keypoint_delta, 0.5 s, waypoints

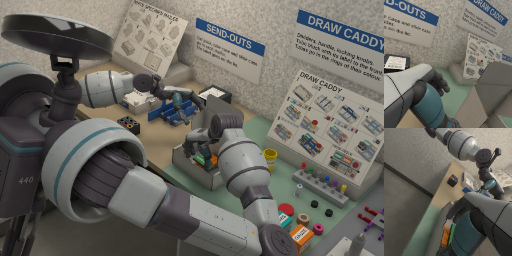R 93 1014 1291, 8 99 9, -64 -2 77, 77, tips 21 9 153, 29 106 154, 5 107 154. L 77 970 1516, 54 61 -58, -75 3 -67, 70, tips 21 -13 154, 30 -103 154, 6 -103 154. Base. Camera 1963, 4 56 83, 100 -7 0

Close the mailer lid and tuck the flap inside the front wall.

R581501433427515562442459533t500505500i500496500m500497500 L490410444517574597508511601t500500500i500500500m500499500 B500500500
